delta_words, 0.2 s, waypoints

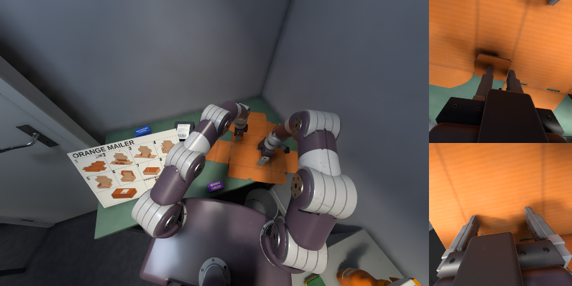R 263 721 424, -18 98 3, 18 0 98, 94. L 144 700 547, 4 100 6, -16 7 -98, 30. Base. Head 12 54. Camera 1518, 0 81 58, 100 0 0

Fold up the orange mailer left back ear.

R left 1 down 13 near 1 tipnear 1 tipleft 1 open 1 L left 7 up 8 near 43 tipleft 1 open 40 B500500500
